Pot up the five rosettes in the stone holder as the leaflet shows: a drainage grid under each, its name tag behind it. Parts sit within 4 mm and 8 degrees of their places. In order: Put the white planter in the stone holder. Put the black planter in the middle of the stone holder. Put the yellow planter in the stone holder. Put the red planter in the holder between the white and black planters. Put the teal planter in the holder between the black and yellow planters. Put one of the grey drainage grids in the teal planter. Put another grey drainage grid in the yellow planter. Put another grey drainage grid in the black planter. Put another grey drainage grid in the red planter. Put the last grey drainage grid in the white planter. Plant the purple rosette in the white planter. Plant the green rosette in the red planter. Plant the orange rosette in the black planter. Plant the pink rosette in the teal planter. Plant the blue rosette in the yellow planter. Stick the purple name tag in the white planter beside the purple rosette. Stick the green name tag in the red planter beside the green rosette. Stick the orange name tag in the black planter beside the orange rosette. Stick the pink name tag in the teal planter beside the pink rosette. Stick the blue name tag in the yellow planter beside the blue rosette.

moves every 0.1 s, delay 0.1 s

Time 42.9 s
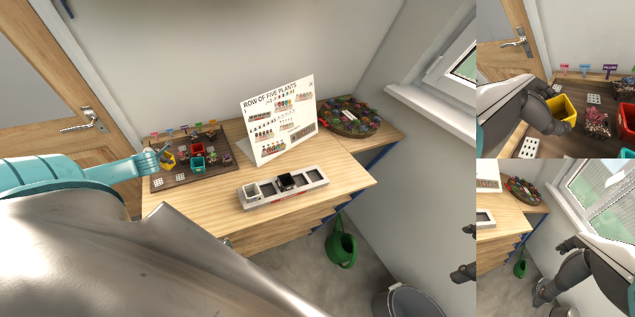C552 R607590266500600500577500564096t515488623i521606624m504606625e613581193 L421640366526587543586500449051t515488624i521423625m504423625e385573282 E532552

L525463498500505500500e495484511
L540474497500505500500e504498518
L549486497500505500500e512511522
L552494497500506500500e519521521
L553499496500507500500e525529516
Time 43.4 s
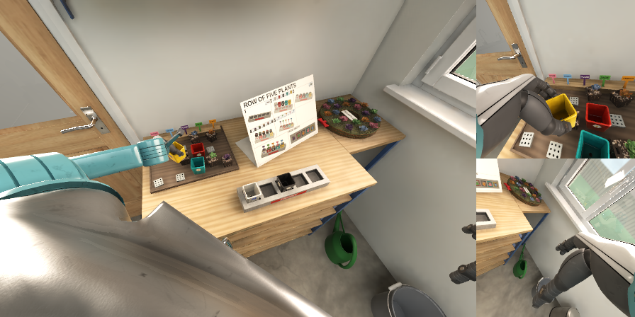C552 R607590266500600500577500564096t515488623i521606624m504606625e613581193 L442628364529587540581500441051t515488624i521423625m504423625e388574291 E532552

L553500495500507500500e529532513
L554500495500507499500e533533512
L555500496500507499500e536531511
L554500496499507499500e538528511
L553499496499507500500e539524511
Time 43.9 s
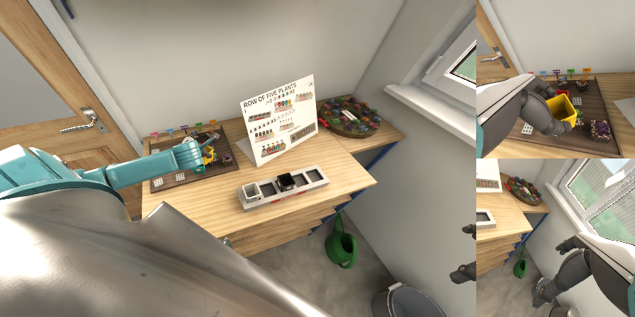C552 R607590266500600500577500564096t515488623i521606624m504606625e613581193 L471628362534587536573500431051t515488624i521423625m504423625e406591297 E532552

L553500496500508500500e540521510
L554500496500508500500e540518509
L554500495500508499500e541515508
L553499495500507499500e541512508
L553499496500507499500e541509507
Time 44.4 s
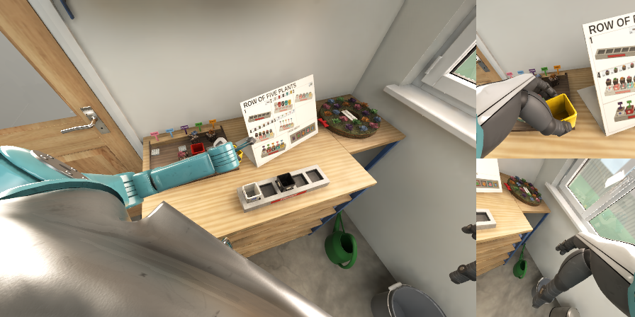C552 R607591266500600500577500564096t515488623i521606624m504606625e613581193 L500629359538587531563500422051t515488624i521423625m504423625e429600302 E532552

L553499496500508500500e542506507
L553500496500508500500e542504506
L553500495500507500500e542502505
L553499495500507499500e542499504
L553499496500507499500e541496503
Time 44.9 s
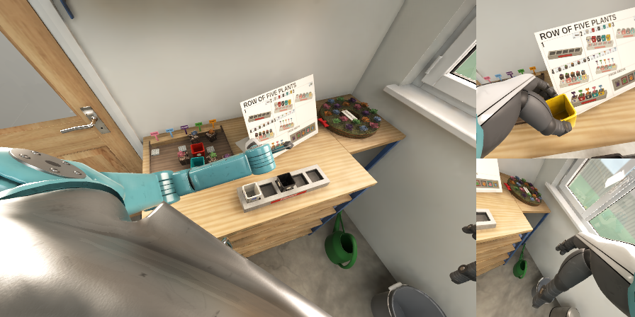C552 R607590266500600500577500564096t515488623i521606624m504606625e613581193 L529628357542587526552500414051t515488624i521423625m504423625e452602305 E532552

L553499496500507499500e542493502
L553499496500507500500
L554500496500507500500
L554500495500507499500
L553500495500506499500e542482498
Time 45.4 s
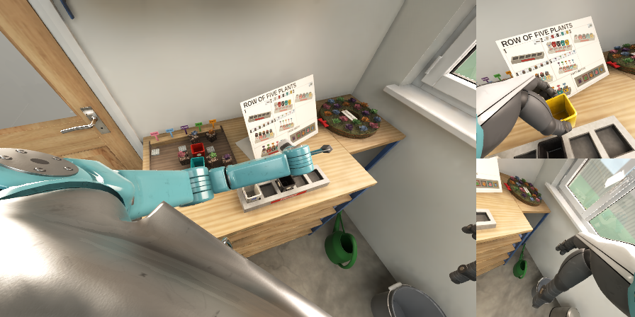C552 R607591266500600500577500564096t515488623i521606624m504606625e613581193 L558629354545587520540500408051t515488624i521423625m504423625e476597305 E532552

L552502495500506500500e542474504
L548511496500505500500e540470505
L541520497500505499500e537470501
L524524499500503499500e525480498
L507522500e512491498
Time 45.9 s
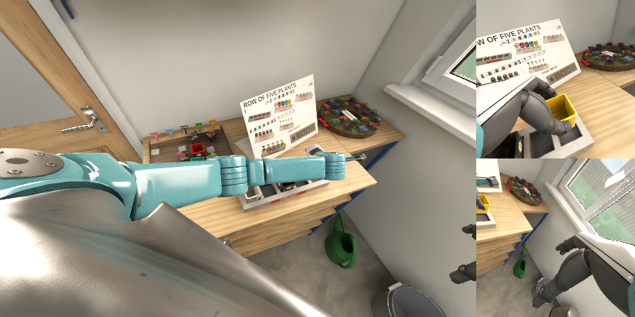C552 R607590266500600500577500564096t515488623i521606624m504606625e613581193 L581635352547587516532501405051t515488624i521423625m504423625e495583305 E532552

L499516500e503497500
L499508501e501497500
hold
hold
hold
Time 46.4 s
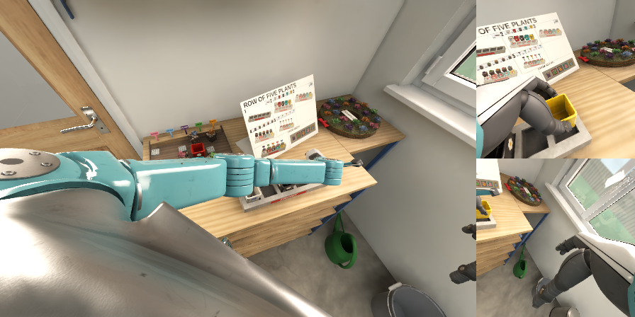C552 R607590266500600500577500564096t515488623i521606624m504606625e613581193 L581640352547587516532500405051t515488624i521423625m504423625e497582305 E532552

L499500500
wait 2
L502507499500501502500
L503513499500502503500e513491493
L503514500e514491493
L501511501e510494493
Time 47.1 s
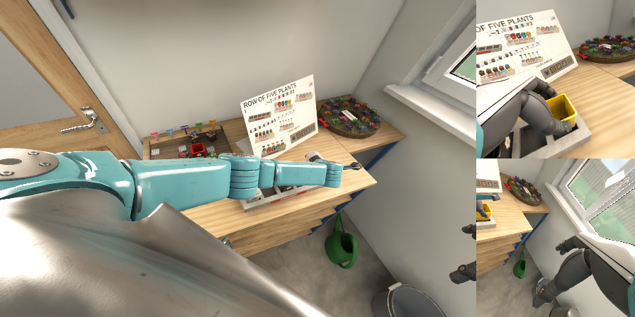C552 R607591266500600500577500564096t515488623i521606624m504606625e613581193 L581645352545588515530501405051t515489624i521423625m504423625e501579303 E532552

L499510500e507498494
L499510500e506498494
Le504499497
hold
L499500501
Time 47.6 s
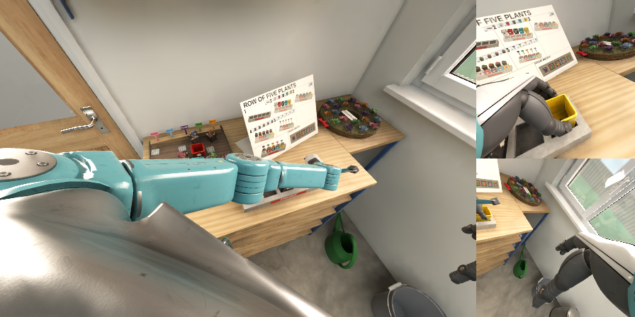C552 R607591266500600500577500564096t515488623i521606624m504606625e613581193 L582647352545588515530501405051t515489624i521424625m504424625e503578300 E532552

hold
Lt500487499i500508499m500504499
Lt500495500i500503500m500501500
Lt500501500i500499500m500499500
Lt500501500i500499500m500498500
Lt500501500i500498500m500498500
L500501500t500501500i500497500m500497500
Lt500504500i500492500m500493500
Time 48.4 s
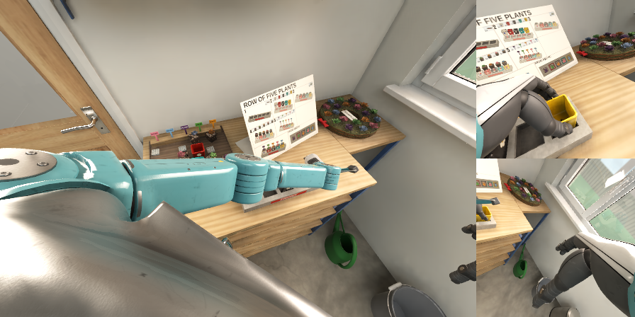C552 R607591266500600500577500564096t515488623i521606624m504606625e613581193 L581647352545588515530501405056t515492624i521422625m504422625e503578300 E532552

Lt500508500i500489500m500489500
Lt500507500
Lt500502500
L500497500t500498500
L501484500500500501500t500497500
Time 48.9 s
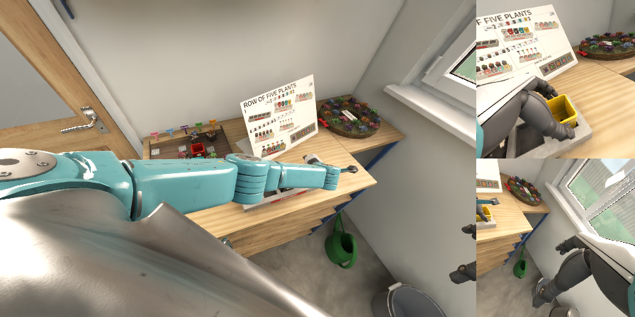C552 R607591266500600500577500564096t515488623i521606624m504606625e613581193 L581648352545588515530501405074t515499624i521411625m504411625e503578301 E532552

L498471501e483498526
L485467501499500502500e470499536
L469470502499500504500
L456479503498500504500
L448491503498500505500
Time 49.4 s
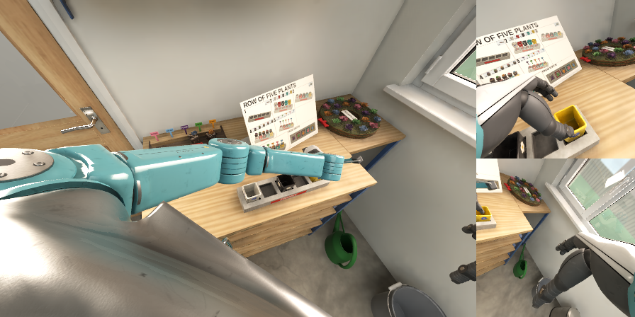C552 R607590266500600500577500564096t515488623i521606624m504606625e613581193 L573633353542590515531502405072t515497624i521410625m504411625e486579317 E532552

L444498503498500506500e450505524
L444500504498500506500e451501521
L443501505497501506500e451499517
L443501505497501506500e451497513
L444500507497500507500
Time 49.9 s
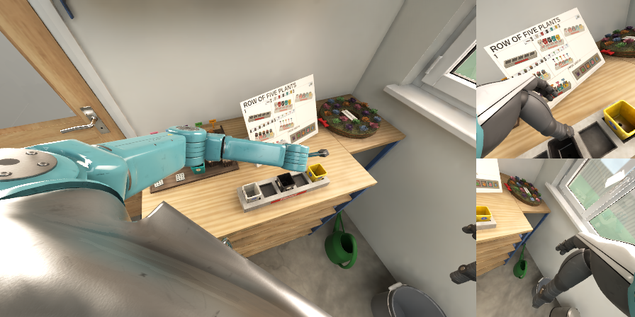C552 R607590266500600500577500564096t515488623i521606624m504606625e613581193 L543632355533594512530501405072t515497624i521410625m504411625e459580328 E532552

L444501508497500507500
L444501511497500507500
L445500513498500507500e456486505
L446500514498500506500e458483503
L447500516497500506500e459483500
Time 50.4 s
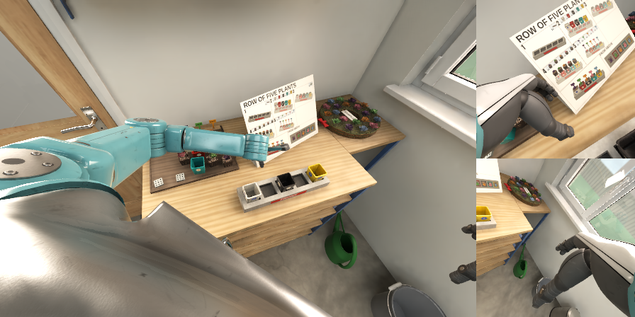C552 R607591266500600500577500564096t515488623i521606624m504606625e613581193 L513632360522597508529501404072t515497624i521410625m504411625e435574330 E532552

L447500518497500507500e461483498
L447500520498500507500e463482496
L448499522498500506500e466481494
L449500523498500506500e469481493
L449500524498500505500e472481493
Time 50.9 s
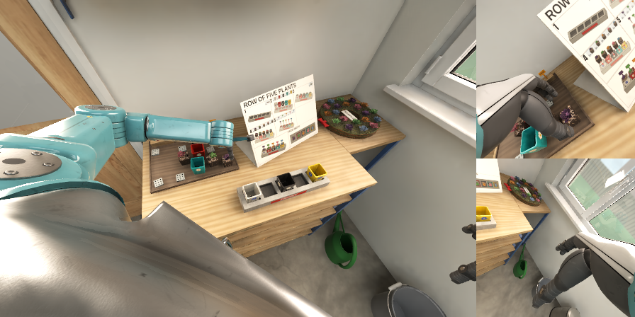C552 R607591266500600500577500564096t515488623i521606624m504606625e613581193 L484632370511599503529500404072t515497624i521410625m504411625e416565328 E532552

L449500524498500505500
L450501524498500505500
L451503523499500505500
L462507517499500504500
L478512510
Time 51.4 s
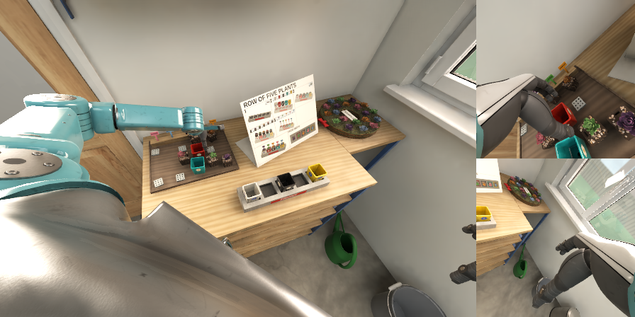C552 R607590266500600500577500564096t515488623i521606624m504606625e613581193 L458633382501600500529500404072t515497624i521410625m504411625e405557324 E532552

L490512505500500501500
L496507502
hold
hold
L500500500
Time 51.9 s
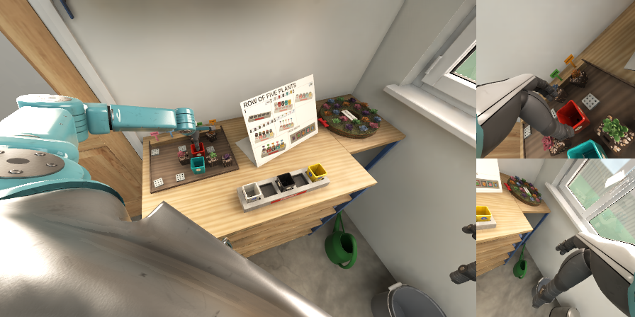C552 R607590266500600500577500564096t515488623i521606624m504606625e613581193 L453637384500600500529500404072t515497624i521410625m504411625e405558323 E532552

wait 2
L500510500
L501519499
L501524499
L500523500
L500519500
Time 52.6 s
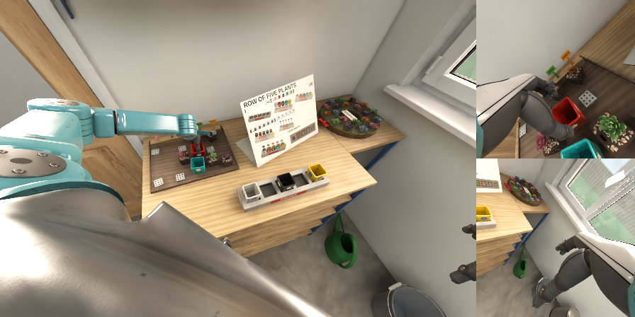C552 R607590266500600500577500564096t515488623i521606624m504606625e613581193 L454645384500600500529500404072t515497624i521410625m504411625e407563323 E532552

L500513500
L500507500
hold
hold
hold
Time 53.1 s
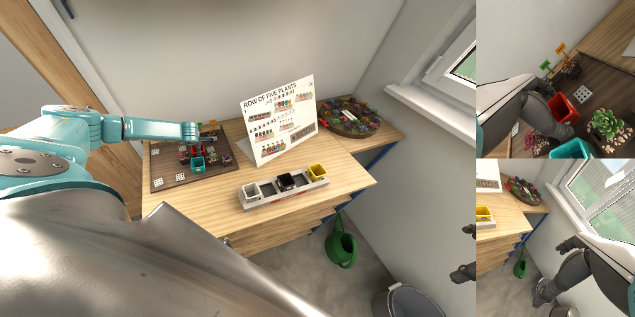C552 R607590266500600500577500564096t515488623i521606624m504606625e613581193 L453649384500600500529500404072t515497624i521410625m504411625e409564324 E532552

Lt500495500i500505500m501505500
hold
Lt500495500i500505500m500505500
Lt500495500i500505500m500505500
Li500505500m500505500
Lt500496500i500505500m500505500
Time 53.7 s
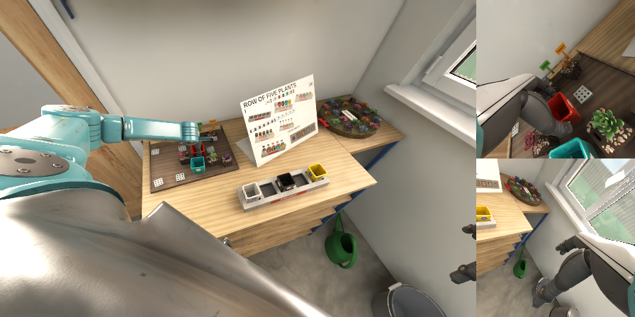C552 R607590266500600500577500564096t515488623i521606624m504606625e613581193 L454649384500600500529500404057t515490624i521418625m504419625e409564324 E532552

Lt500501500i500505500m500505500
Li500505500m500505500
Lt500497500i500501500m500501500
Lt500488499i500503499m500500499
Lt501482498i500506499m500502499
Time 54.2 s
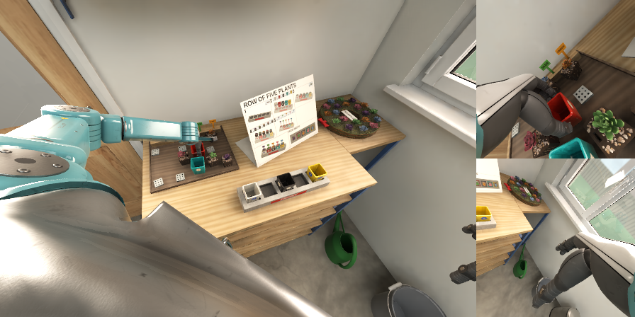C552 R607590266500600500577500564096t515488623i521606624m504606625e613581193 L453649384500600500529500404053t515489624i521422625m504421625e409564323 E532552

Lt501483498i500509499m500505499
Lt501484498i500512499m500508499
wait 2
Lt501483498
hold
L500494500
L500483500
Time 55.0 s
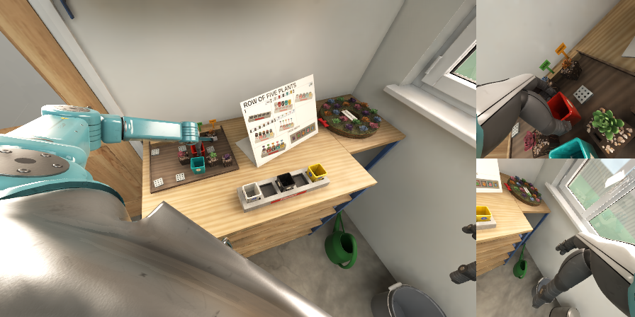C552 R607590266500600500577500564096t515488623i521606624m504606625e613581193 L454649384500600500529500404051t516487624i521422626m504422626e408564323 E532552

L501469499e491482501
L504458497500499500500
L514458491
L528468482
L539481475
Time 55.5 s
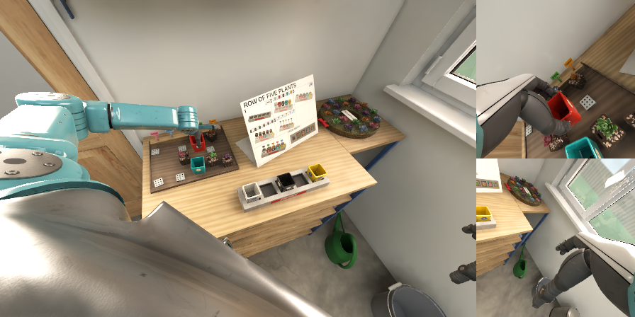C552 R607590266500600500577500564096t515488623i521606624m504606625e613581193 L460630380500600500530500405051t516487624i521422626m504422626e406557324 E532552

L545492472
L546498471
L546500471e532516512
L546500471500499500500e535515512
L546500471
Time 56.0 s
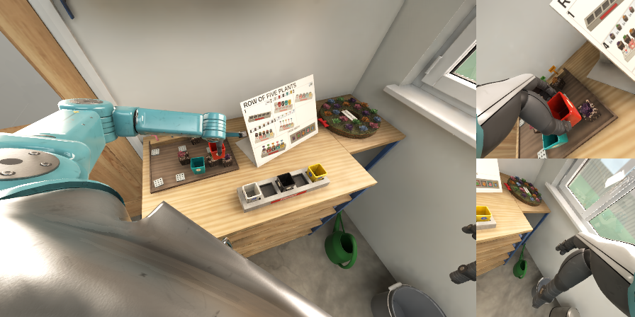C552 R607590266500600500577500564096t515488623i521606624m504606625e613581193 L484628365500600500530500405051t516487624i521422626m504422626e420565330 E532552

L546500470
L546500471
L546500471
L546500470e547514500
L545500470e549511497
